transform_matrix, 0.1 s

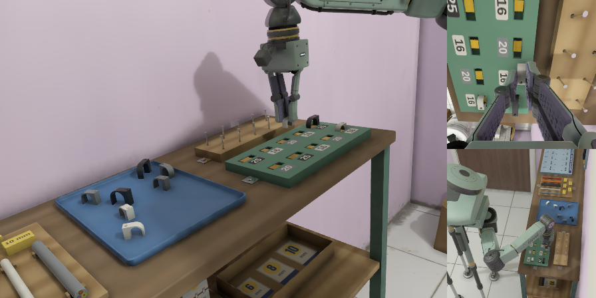R 610 -71 69, 1 1 -100, 100 5 1, 12. Base. Camera 150 525 268, 71 -62 -33, -68 -72 -13
matrix: -0.046 0.999 0.006 0.610 0.999 0.046 0.006 -0.071 0.006 0.006 -1.000 0.069; gripper: 0.012
base: 0.000 0.000 0.000

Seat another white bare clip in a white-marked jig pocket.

matrix: -0.003 1.000 -0.001 0.603 1.000 0.003 0.000 -0.093 0.000 -0.001 -1.000 0.057; gripper: 0.007
